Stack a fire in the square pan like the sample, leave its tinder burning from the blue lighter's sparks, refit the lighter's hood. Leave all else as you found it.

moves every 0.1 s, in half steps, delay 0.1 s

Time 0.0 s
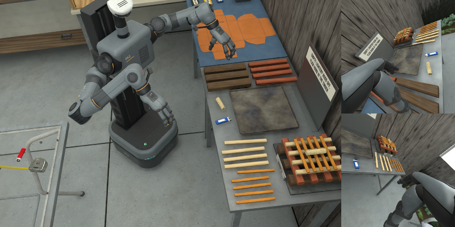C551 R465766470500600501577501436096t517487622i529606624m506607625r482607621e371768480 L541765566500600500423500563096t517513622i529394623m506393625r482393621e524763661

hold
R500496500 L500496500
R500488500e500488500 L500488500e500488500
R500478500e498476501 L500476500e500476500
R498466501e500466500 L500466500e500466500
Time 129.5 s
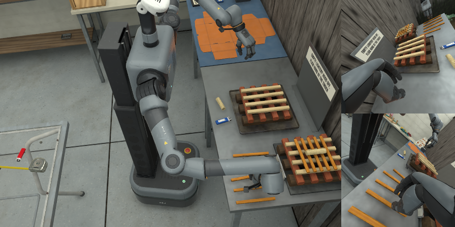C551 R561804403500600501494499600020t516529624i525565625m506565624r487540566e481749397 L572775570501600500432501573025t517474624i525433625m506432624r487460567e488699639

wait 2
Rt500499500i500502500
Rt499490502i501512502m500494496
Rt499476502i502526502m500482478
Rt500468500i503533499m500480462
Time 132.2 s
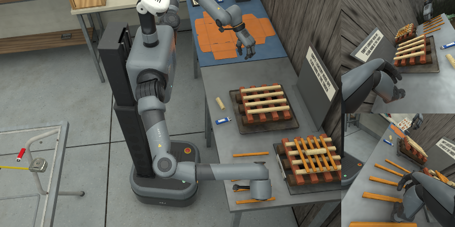C551 R562814403501600501530499595017t517523607i526569609m506544574r487540565e473753397 L572775570501600500432501573025t517474624i525433625m506432624r487460567e488699639

Rt500503500m500500501
Rt500502500i500499500
Rt500502499i500498499m500500499r500500499
R500500500t500499500i500499500m500500501r500500501
R500502500t500499500i500499500m500500501r500500501
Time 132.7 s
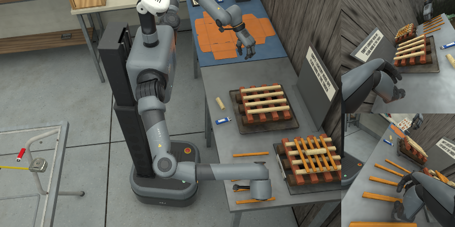C551 R562814403501600501530499595011t517526607i526564608m506543574r487540566e473753397 L572775570501600500432501573025t517474624i525433625m506432624r487460567e488699639

R500508500500498500500t500503500i500497499m500500499r500500499
R501518502501494502500t500500501i500501500m500501500r500500499
R501524502501492502500t500502500i500499500m500500499
R501530502i500502501m500500501r500500501
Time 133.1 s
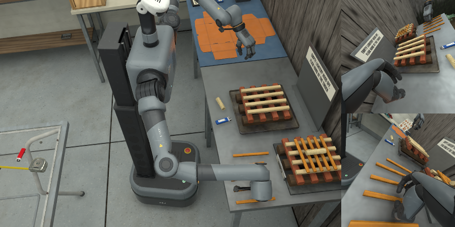C551 R562817403500600501527499596010t517527608i525564608m506544574r487540566e475755398 L572775570501600500432501573025t517474624i525433625m506432624r487460567e488699639

R500526500t500501500
R500518500
R500512500t500504500i500495500
Rt500505500
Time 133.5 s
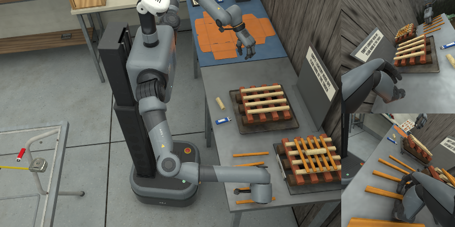C551 R562821403500600501526499597010t518528607i526564609m506544575r487540567e476756399 L572775570501600500432501573025t517474624i525433625m506432624r487460567e488699639

R498506501i500495500
Ri500495500
Ri500495500
Rt500497500i500500501
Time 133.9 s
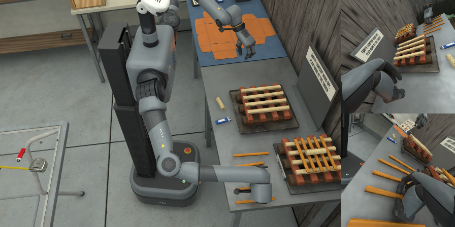C551 R563821403500600501526499597002t517532607i525557609m506544575r487540567e476756399 L572775570501600500432501573025t517474624i525433625m506432624r487460567e488699639

R499502498t500500499i500499499m500500499r500500499
R499498498t501503499i500498498m500500497r500500497
R498482501t501505498i500496497
R499458503m500500497r500500497
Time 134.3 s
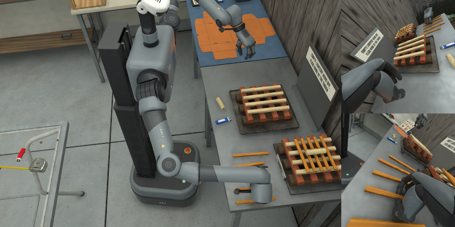C551 R562821403500600501526499597002t518532607i525557608m506544573r487540565e476756399 L573775570501600500432501573025t517474624i525433625m506432624r487460567e488699639

R501442513500506500500t500505498i499495498m500500497r500500497
R503436531500514500500t500505499m500500497r500500497e475472483
R505442559500526500500m500500497r500500497e464474484
R509456591502540499500m500500497r500500497e457484487
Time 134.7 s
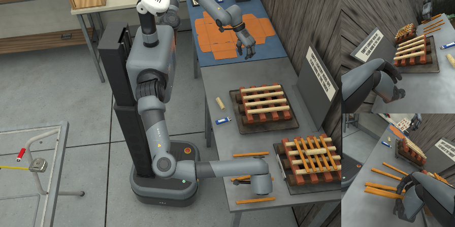C551 R563809408500600501533499594000t517533607i525556608m506544569r487540561e473752396 L573775570501600500432501573025t517474624i525433625m506432624r487460567e488699639

R511470614502550499500t502506498i500495498m500500497
R513474624500556500500m500500497r500501497
R515474628500556500500
R514474630501556497500i500494498m500501498
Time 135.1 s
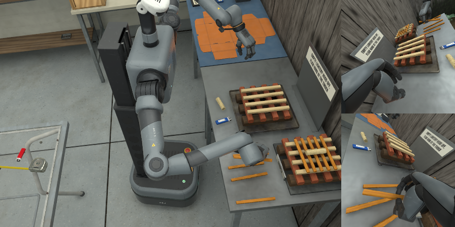C551 R565802432500600500565500576000t517534607i525556608m506544565r487541558e465749394 L572775570501600500432501573025t517474624i525433625m506432624r487460567e488699639

R514472630501556497500r500501499e521546521
R514472630501556497500e540570539
R516472629501558497500
R516472629501558497500
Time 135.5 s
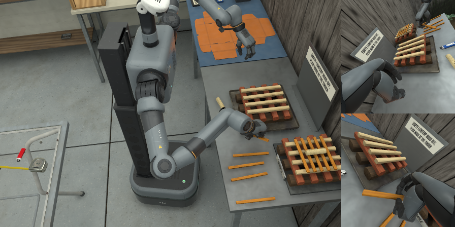C551 R568796460500600500590500543000t517534607i525556609m506545564r487542557e470758398 L572775570501600500432501573025t517474624i525433625m506432624r487460567e488698639

R515472628501558497500
R515472628501558497500
R514472626502556499500
R513474624500554500500
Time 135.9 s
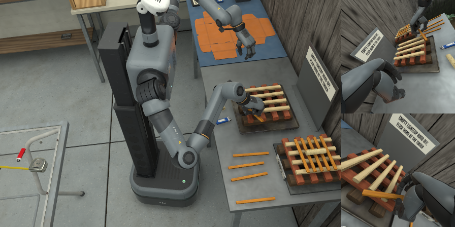C551 R572790490501600501600499497000t517534607i525556609m506545564r487542557e495774423 L572775570501600500432501573025t517474624i525433625m506432624r487460567e488698639

R508484604500546500500
R506506570499530498500
R502518534499516498500
R501512511
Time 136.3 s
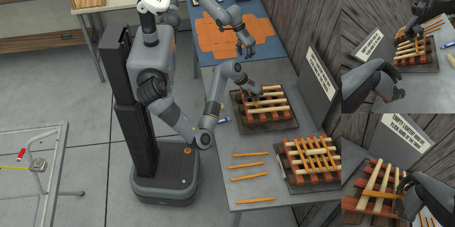C551 R574790507502600499596498472000t517534607i525556609m506545564r487542557e506777441 L573775571501600500432501573025t517474624i525433625m506432624r487460567e488698639

hold
hold
hold
R502500495517500503500
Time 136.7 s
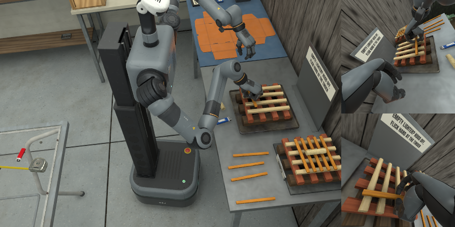C551 R574790507502600499596498472000t517534607i525556609m506545564r487542557e506777441 L572775570501600500432501573025t517474624i525433625m506432624r487460567e488698639

R504502489530500504500e469514477
R506514489528500503500
R503522492519500502500
R503524497512500501500
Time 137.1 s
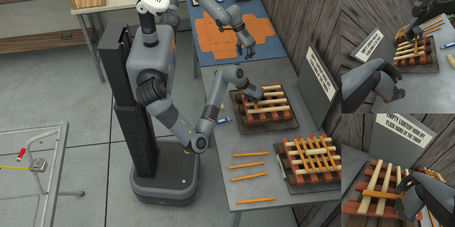C551 R574793506499598518596506472000t517534607i525556609m506545564r487542557e500780438 L572775570501600500432501573025t517474624i525433625m506432624r487460567e489698639

R500518500t502504499i500495498r500501500
R500512500t501501499i500498499r500501500
Rt500499500i500501500r500499500
R500506500498500501500t500499500i500502500r500499500
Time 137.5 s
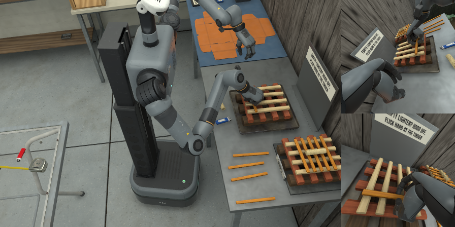C551 R575795506500598520596506472001t517533607i525556609m506545564r486543557e498781437 L572775570501600500432501573025t517474624i525433625m506432624r487460567e489698639

Rt500498500i500502500
Rt500498500i500503500
R500496500t501495500i501507500m500500502r500500502
R498474496500498500500i501508500m500499505
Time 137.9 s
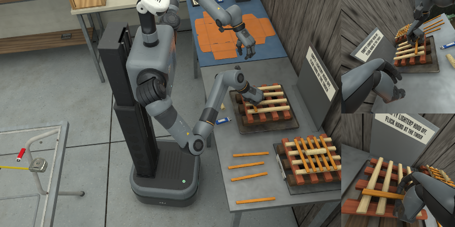C551 R575795506499598519596506472006t517530607i525560609m506545564r487542557e498780437 L572775570501600500432501573025t517474624i525433625m506432624r487460567e489698639

R499456487500494500500t501499500m500500506r500498507
R496466453499482498500t500501501i500501501m500500506r500498507
R492486416497470497500t500501501i500500501m500500506r500499507
R489504386497460497500
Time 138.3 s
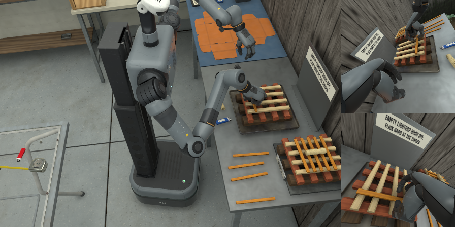C551 R574789496498598518599505485010t517528608i526565609m506544572r487540565e495779429 L573775571501600500432501573025t517474624i525433625m506432624r487460567e488698639

R489514375496454495500e417468395
R490520373496452495500m500500501e413458401
R488520373496452495500
R489518375496452495500
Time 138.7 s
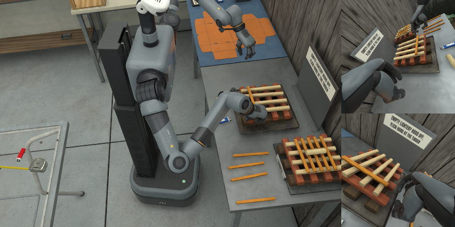C551 R571792469496599514598501519010t517528608i526565610m506544575r487540567e477770409 L572775570501600500432501573025t517474624i525433625m506432624r487460567e489698639

R488518373496450495500
R488518373497450497500
R488520373497452497500e466458469
R489520375496452495500e480470481
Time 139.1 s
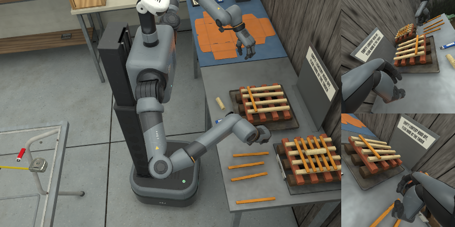C551 R569796445495599510587499549010t517528608i526565610m506544575r487540567e467761400 L572775570501600500432501573025t517474624i525433625m506432624r487460567e489698639

R487520376496452495500e496476486
R489518375496452495500e512482492
R489518375497450497500
R488520373494450496500
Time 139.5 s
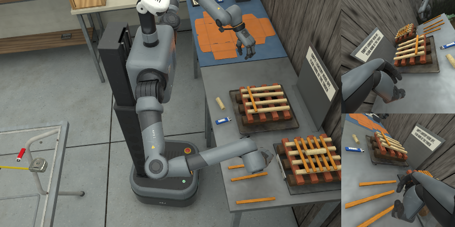C551 R566800418496600506565497576010t517528608i526565610m506544575r487540567e466755397 L572775570501600500432501573025t517474624i525433625m506432624r487460567e488698639

R487522376494452496500
R487534387495456498500
R491546405497462497500
R493552442497474497500
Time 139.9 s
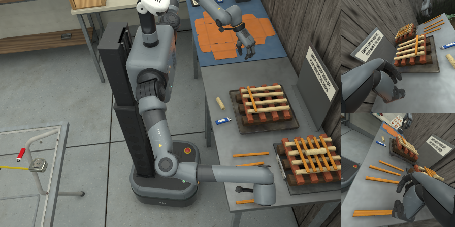C551 R564806392498600503536498593010t517528608i526565610m506544575r487540567e476753397 L572775570501600500432501573025t517474624i525433625m506432624r487460567e488698639

R496548478
R498530496496496502500
R500510500
hold
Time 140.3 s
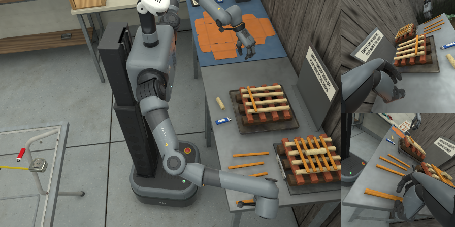C551 R563814387499600502528499596010t517528608i526565610m506544575r487540567e483754400 L572775570501600500432501573025t517474624i525433625m506432624r487460567e488698639

hold
R502508508499502498500
R502516514
R501520511499502498500
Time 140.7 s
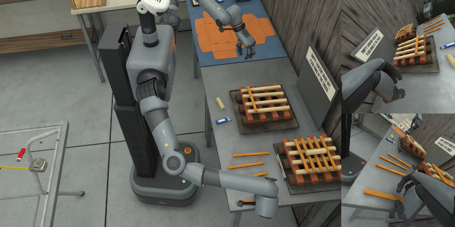C551 R563816388499600501528499596010t517528608i526565610m506544575r487540567e482755400 L572775570501600500432501573025t517474624i525433625m506432624r487460567e489698639

R500520504
R500522500
R500522500
R500518500
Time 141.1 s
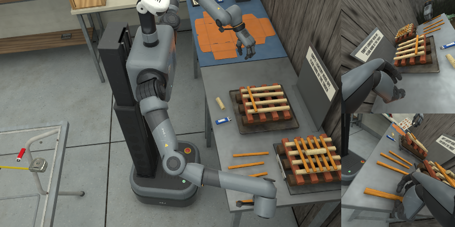C551 R563820388500600501529499596010t517528608i526565610m506544575r487540567e482757401 L572775570501600500432501573025t517474624i525433625m506432624r487460567e489698639

R500512500t500502500i500496500
R500508500t500504500i500494500
hold
Ri500495500
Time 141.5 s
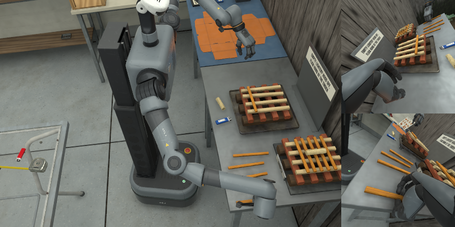C551 R564821389500600501529499596005t517531607i525560609m506544575r487540567e483757402 L572775570501600500432501573025t517474624i525433625m506432624r487460567e489698639

R499508498i500495500
Rt500499500i500498500
R499506498i500499499
R499502498t500502499i500498498m500500497r500500498
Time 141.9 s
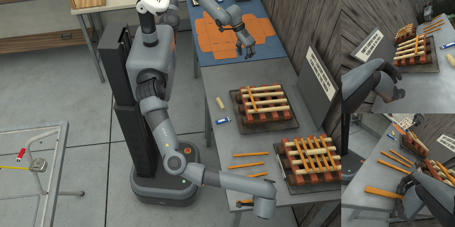C551 R564821389500600501529499596002t518532607i525557608m506544575r487540567e483757402 L572775570501600500432501573025t517474624i525433625m506432624r487460567e489698639

R499492498t501504499i500496498r500500497
R500472504500502500500m500500497
R501454517498506501500t501506498i500495498m500500497r500500497
R505454544497516503500m500500497r500500497
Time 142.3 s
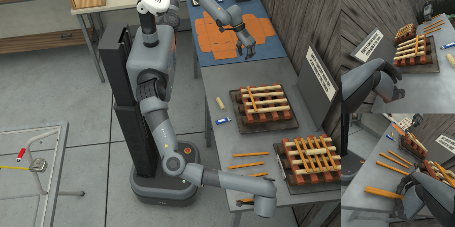C551 R564818389500600501530499595001t518533607i525556608m506544571r487540564e482757401 L573775570501600500432501573025t517474624i525433625m506432624r487460567e489698639

R512462574495528504500m500500497r500500497
R517466600494538505500i500494498m500500497r500500497e455498488
R520464621492544506500m500500497
R520462629492546506500m500500497r500501497
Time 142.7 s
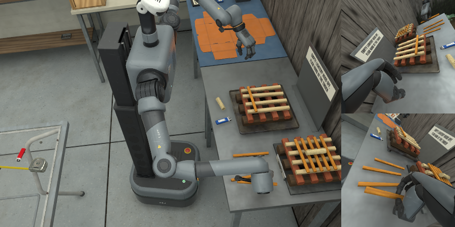C551 R567808410495600495554507584000t517533607i525556609m506544567r487540559e471756398 L572775570501600500432501573025t517474624i525433625m506432624r487460567e489698639

R521462631492548506500
R520464629493548508500m500501498
R522464629493548508500m500501498r500501499
R522464629492548506500
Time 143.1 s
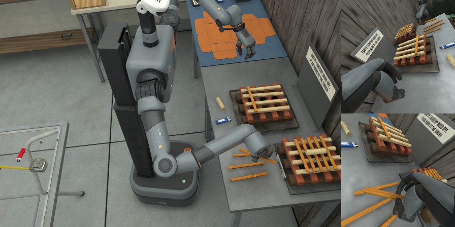C551 R571801438486599492579516560001t517533607i525556609m506545564r487541557e475758399 L572775570501600500432501573025t517474624i525433625m506432624r487460567e489698639

R522462629492548506500
R520462629492548506500
R522462629493548508500
R522464629493548508500
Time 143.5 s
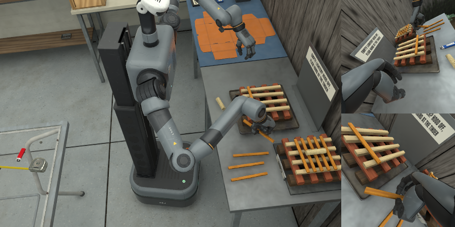C551 R575792465478597491593524528001t517533607i525556609m506545563r487542557e493763410 L572775570501600500432501573025t517474624i525433625m506432624r487460567e489698639

R521464627492548506500
R519464628492548506500
R519466628492548506500
R519480623493546508500e586462606
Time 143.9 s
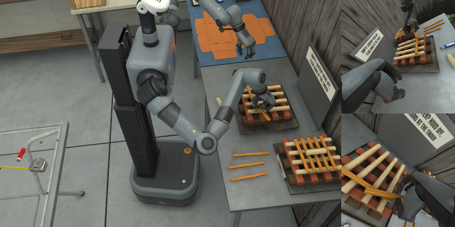C551 R580785493470595494595529492001t517533607i525556609m506545563r487542557e515762432 L573775570501600500432501573025t517474624i525433625m506432624r487460567e489698639

R515498610492540506500e573442583
R511524567495526503500e542456544
R505540526498512501500e516478510
R501530502e502492495
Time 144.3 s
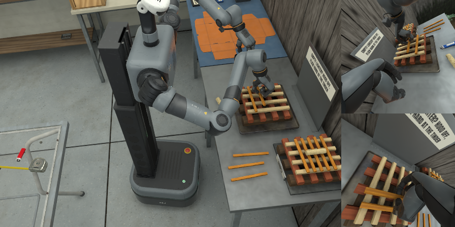C551 R582788509466594496591531471001t517533607i525556609m506545563r487542557e525754443 L573775571501600500432501573025t517474624i525433625m506432624r487460567e488698639

hold
hold
hold
R500508496501502502500
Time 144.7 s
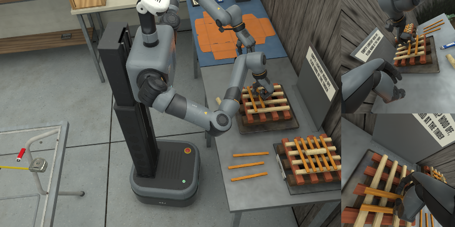C551 R582790509466594496590532471001t517533607i525556609m506545563r487542557e525753443 L572775570501600500432501573025t517474624i525433625m506432624r487460567e489698639

R499516489501504502500
R499514489
R500506496
R500508500
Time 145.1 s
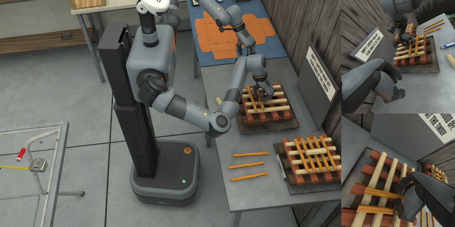C551 R582792507465594497589532469001t517533607i525556609m506545563r487542557e525754442 L573775570501600500432501573025t517474624i525433625m506432624r487460567e489698639

R498512501t501504499i500496497r500501500
R498510501t500501500i500498499
R500506500t500499500i500501500r500499500
Rr500499500
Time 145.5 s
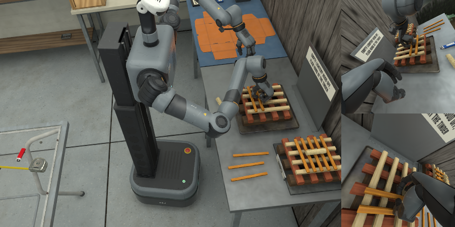C551 R582794507465594497590532469002t517532607i525556609m506545563r486542557e524755442 L572775570501600500432501573025t517474624i525433625m506432624r487460567e489698639

Rt500498499i500502500
R500500500t500498500i500503500
R500494500t501495501i501507500m500500502r500500502
R499472498t501497501m500499505r500499505
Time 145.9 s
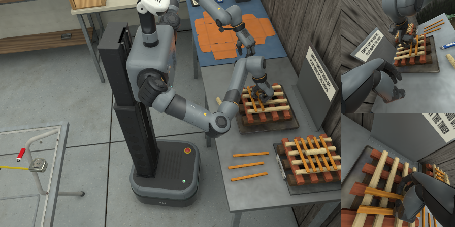C551 R582795507465594497590532469006t517530607i525559609m506545563r487542557e524755442 L573775570501600500432501573025t517474624i525433625m506432624r487460567e489698639

R498448496t500499500m500500506r500498506e513468490
R494426483502490499500t500501500m500500506r500499506e517434461
R490420463503478497500t500502500m500499507r500500505e506420431
R481456436506462495500i500498499m500499505e474450406
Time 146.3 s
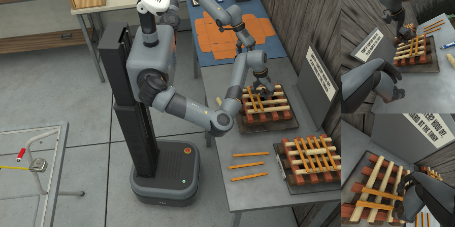C551 R581781503467594496592531477009t517528607i525564609m506544572r487540565e526743434 L573775571501600500432501573025t517474624i525433625m506432624r487460567e488698639

R474500415510450493500i500499500r500500502e442488393
R472532405513444494500t500501500i500498500
R471542403512444492500t500504499i500497499m500500497r500500498
R472544405510444493500t499500500i500501500m500500501r500500501
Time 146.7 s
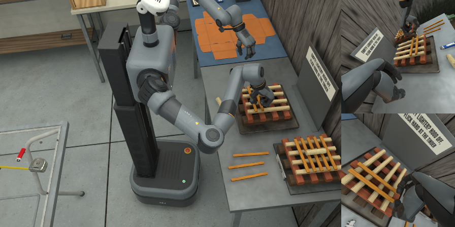C551 R575785484475596492595526517006t518530607i525561608m506544574r487540566e510743411 L573775570501600500432501573025t517474624i525433625m506432624r487460567e488698639

R473544407510444493500i500502501m500500501r500500501
R473546407510444493500t500498501r500500501
R470546406512444492500
R472544405512444492500
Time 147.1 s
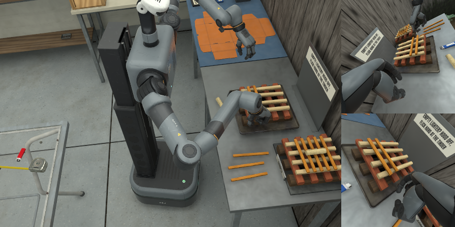C551 R569794464484598491581518556008t517529608i525563609m506544575r487540567e489740396 L572775570501600500432501573025t517474624i525433625m506432624r487460567e488698639

R472544405510444493500
R472546405510442493500
R472546405510442493500
R474546404510444493500
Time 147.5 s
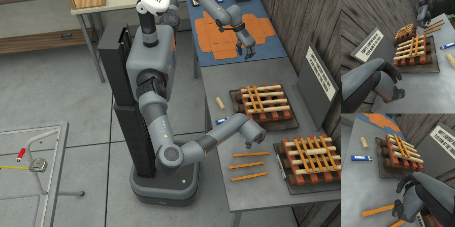C551 R564803446492600494556509582008t517529608i525563609m506544575r487540567e478735392 L572775570501600500432501573025t517474624i525433625m506432624r487460567e488698639

R474544411510448493500
R480542437508460494500
R489538466505476497500
R496522486502488499500
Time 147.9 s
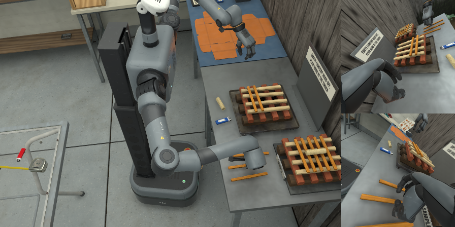C551 R559813430499600500526500597008t517529608i525563609m506544575r487540567e475737392 L572775570501600500432501573025t517474624i525433625m506432624r487460567e488698639

R499508498
hold
hold
R498508505500502500500
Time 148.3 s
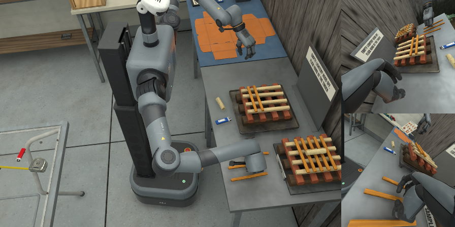C551 R559814430499600500524500597008t517529608i525563609m506544575r487540567e475738392 L572775570501600500432501573025t517474624i525433625m506432624r487460567e488698639

R498516510502504499500
R500518509
R502518504
R500518500
